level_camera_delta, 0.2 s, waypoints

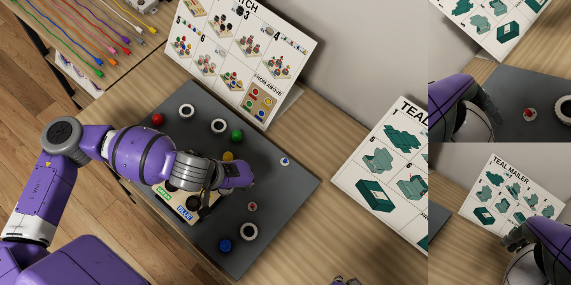R 180 718 17, 0 100 0, 77 0 63, 96, tips 15 -12 123, 21 106 124, 4 106 125, -13 107 122. L 50 903 283, 0 100 0, -94 0 -35, 15, tips 15 -26 124, 15 -68 125, 6 -44 73, -10 -40 66. Base. Camera 987, 0 91 42, 100 0 0

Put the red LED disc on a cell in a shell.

R500500500 L537512479500498500499t500499500i500500500m500500501r500500500 B500500500
